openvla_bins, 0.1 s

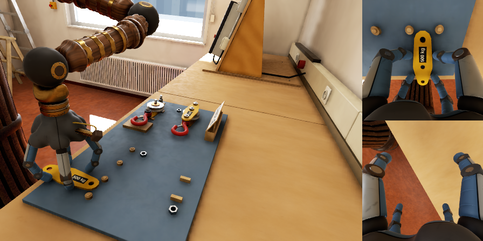R -435 116 56, -7 88 46, 2 46 -89, 195, tips 0 -110 179, 109 0 179, 0 109 179, -109 0 179. L -303 136 593, -8 88 47, 43 46 -78, 78, tips 0 49 179, 49 0 179, 0 -49 179, -49 0 179. Base. Camera 1416, 8 -88 -47

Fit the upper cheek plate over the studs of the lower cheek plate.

128 128 128 128 128 128 255 128 128 128 128 128 128 128 128 128 128 128 128 128 128 128 128 128 128 101 128 127 128 127 128 128 128 129 128 128 128 128 128 128 128
